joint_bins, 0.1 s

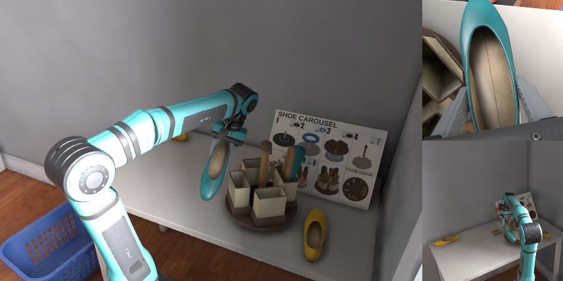R joints 33 -17 114 11 95 -34, 399 -167 227, -7 28 -96, -1 96 28, 58. Camera -599 -334 925, 83 17 -53, 20 -98 0

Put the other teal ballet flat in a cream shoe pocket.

142 124 126 138 128 109 103
